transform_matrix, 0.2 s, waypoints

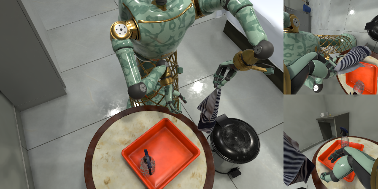R 332 -27 683, 61 53 -60, 55 -82 -16, 42, tips 12 12 105, 18 67 106, 4 67 106. L 414 49 903, 24 -57 -79, 92 -11 36, 0, tips 14 -34 105, 17 -43 106, 4 -38 106. Camera 768 -386 1607, -52 20 -83, 42 91 -4
right matrix: 0.571 0.553 0.607 0.332 0.233 -0.818 0.526 -0.027 0.787 -0.159 -0.596 0.683; gripper: 0.042; thumb: 0.012 0.012 0.105; index: 0.018 0.067 0.106; middle: 0.004 0.067 0.106
left matrix: 0.291 0.925 0.245 0.414 0.818 -0.107 -0.565 0.049 -0.497 0.365 -0.788 0.903; gripper: 0.000; thumb: 0.014 -0.034 0.105; index: 0.017 -0.043 0.106; middle: 0.004 -0.038 0.106

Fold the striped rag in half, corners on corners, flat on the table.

right matrix: 0.571 0.552 0.607 0.331 0.232 -0.818 0.526 -0.026 0.787 -0.159 -0.596 0.678; thumb: 0.013 0.012 0.105; middle: 0.004 0.067 0.105
left matrix: 0.191 0.935 0.300 0.414 0.815 0.019 -0.579 0.049 -0.547 0.355 -0.758 0.900; thumb: 0.014 -0.048 0.100; index: 0.016 -0.033 0.102; middle: 0.004 -0.034 0.104
